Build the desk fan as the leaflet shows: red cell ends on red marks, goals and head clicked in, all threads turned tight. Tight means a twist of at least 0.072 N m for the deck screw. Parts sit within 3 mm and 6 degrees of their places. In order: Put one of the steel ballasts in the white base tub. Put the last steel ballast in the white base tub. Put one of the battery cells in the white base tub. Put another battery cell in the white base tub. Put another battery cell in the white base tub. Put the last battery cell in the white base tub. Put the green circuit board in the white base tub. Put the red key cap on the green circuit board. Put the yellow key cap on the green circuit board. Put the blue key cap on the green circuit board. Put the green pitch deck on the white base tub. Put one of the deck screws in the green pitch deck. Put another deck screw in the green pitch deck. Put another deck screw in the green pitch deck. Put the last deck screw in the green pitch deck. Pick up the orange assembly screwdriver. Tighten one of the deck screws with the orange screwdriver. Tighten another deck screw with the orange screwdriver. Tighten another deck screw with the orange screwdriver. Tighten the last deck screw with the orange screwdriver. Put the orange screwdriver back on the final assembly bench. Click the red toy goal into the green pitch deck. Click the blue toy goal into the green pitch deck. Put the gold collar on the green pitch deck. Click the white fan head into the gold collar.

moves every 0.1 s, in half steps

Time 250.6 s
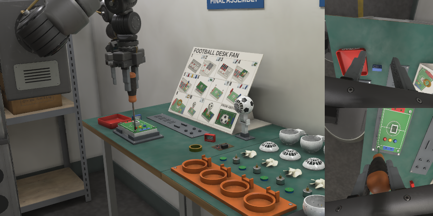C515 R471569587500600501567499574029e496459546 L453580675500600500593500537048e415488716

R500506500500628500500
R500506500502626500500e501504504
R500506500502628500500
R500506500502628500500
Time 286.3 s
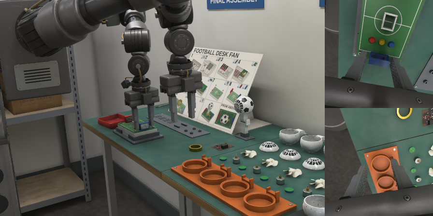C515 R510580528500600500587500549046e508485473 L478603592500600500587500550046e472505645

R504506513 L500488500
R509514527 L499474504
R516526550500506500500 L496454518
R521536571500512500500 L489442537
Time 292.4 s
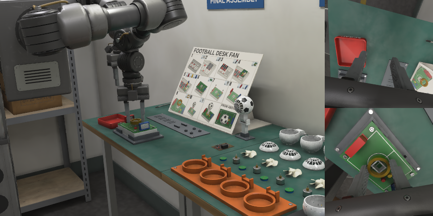C515 R470603606500600500600500500040e504505565 L455580668500600500587500550046e421488713

R500514500
R500508500
hold
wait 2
R498500500500500500510
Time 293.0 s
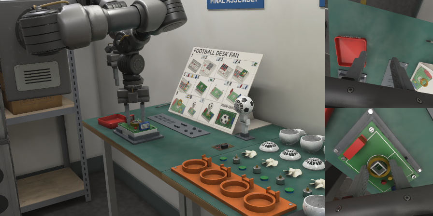C515 R470604606500600500600500500040e504506565 L455580668500600500587500550046e421488713

hold
hold
hold
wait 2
R500494500
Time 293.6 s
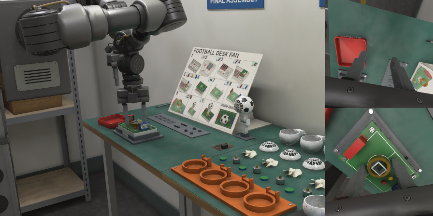C515 R470604606500600500600500500050e504506565 L455580668500600500587500550046e421488713

R500482500
R515468496500502500500
R538460489500504500500
R567460480500512500525
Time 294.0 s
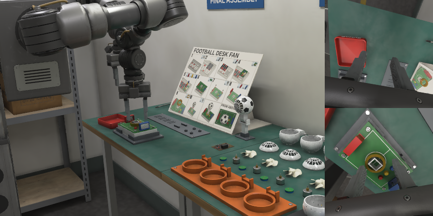C515 R473599605500600500600500499050e505502562 L455580668500600500587500550046e421488713

R590462475500522500500
R605464471500532500500
R609466470500538500500
R609470470500540500500
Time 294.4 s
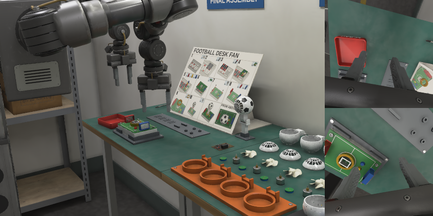C515 R492592600500600500598500479075e512497548 L455580668500600500587500550046e421488713

R609470470500542500500
R607470469500542500500
R609470470500540500500
R609470470500540500500
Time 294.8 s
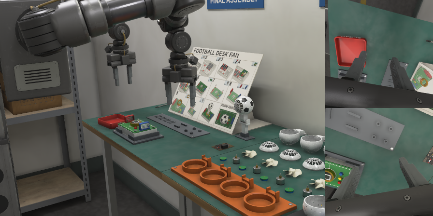C515 R514586594499600500588501452075e515494537 L455580668500600500587500550046e421488713

R609470472500540500500e503482474
R605470471500540498500
R605470471500540498500
R596472472500538500500e495482505
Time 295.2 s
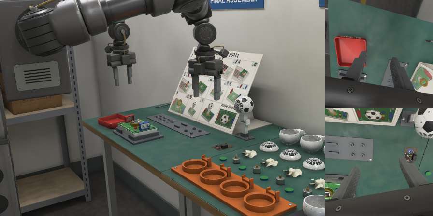C515 R536580588500600501571501430075e516492533 L455580668500600500587500550046e421488713

R586476477500532500500e492482515
R575478481498526498500
R567484482498522498500
R567486482500518498500
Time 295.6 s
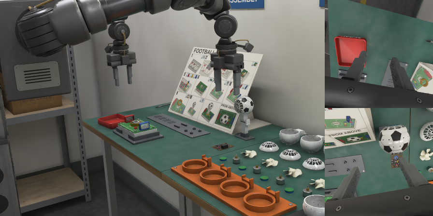C515 R552575584500600500555500417075e514490537 L455580668500600500587500550046e421488713

R567490480500514500500
R557498483500508500500
R533508492
R514512498
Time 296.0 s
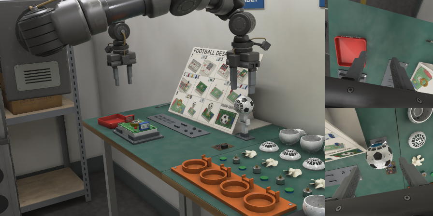C515 R562575580499600500550501413075e513493543 L455580668500600500587500550046e421488713

hold
hold
hold
R500514500
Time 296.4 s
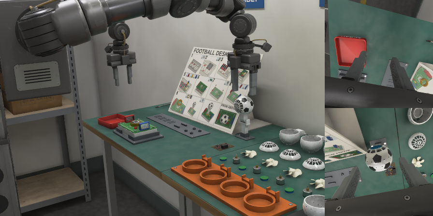C515 R563576580499600500550501413075e513494544 L455580668500600500587500550046e421488713

R500530500
R500548500
R500556500
R500558500
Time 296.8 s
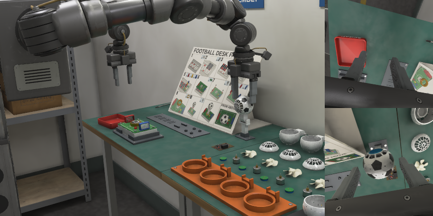C515 R563584580499600500550500413075e514500544 L455580668500600500587500550046e421488713

R500552500
R500538500
R500526500500502498500
R500514500
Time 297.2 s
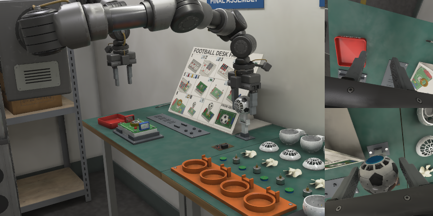C515 R563592581500600500550500413075e514505544 L455580668500600500587500550046e421488713

R498506500500500500478
R500500500
hold
hold
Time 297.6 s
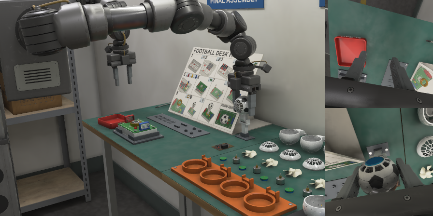C515 R563593581500600500550500413060e514506544 L455580668500600500587500550046e421488713

hold
hold
R500498500500500500493
R500486500500500500504
R496470499
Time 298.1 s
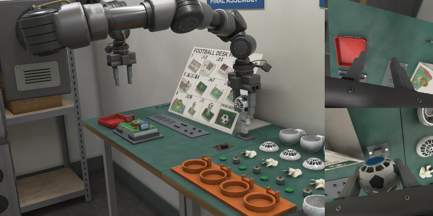C515 R563592581500600500550500413060e514505544 L455580668500600500587500550046e421488713

R483446504
R463432509
R429436517
R398452525
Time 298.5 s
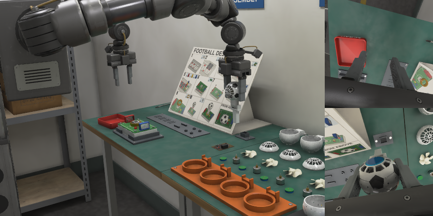C515 R553580583500600500550500413060e515495538 L455580668500600500587500550046e421488713

R377472532e501456462
R368486535e494458483
R362494537
R360498536
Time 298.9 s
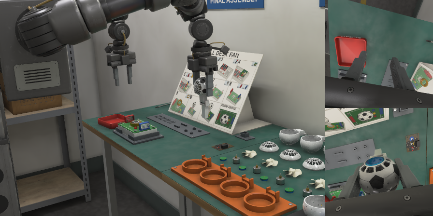C515 R527577590501600500550500413060e514487533 L455580668500600500587500550046e421488713

R360498536
R360498536e487492539
R360498538e474474557
R360498538e467474568
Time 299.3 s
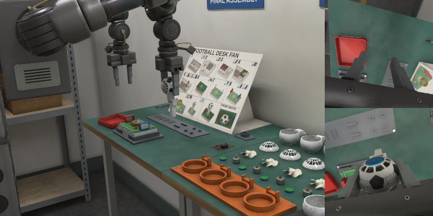C515 R500576598501600500550500413060e512484540 L456580668500600500587500550046e422488713

R362500537e467486570
R368500535
R386504528
R410508523
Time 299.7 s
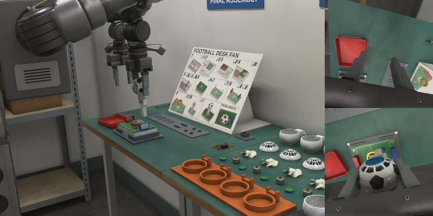C515 R475577604500600500550500413060e505483555 L455580668500600500587500550046e422488713

R444516515
R473520507
R490514501
R498506500
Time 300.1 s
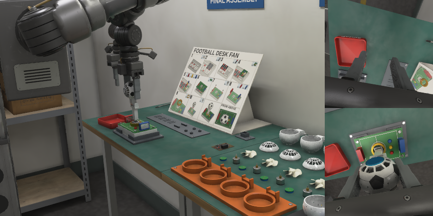C515 R469580606500600500550500413060e502486560 L455580668500600500587500550046e421488713

R500500500
hold
hold
R500508500500500500490
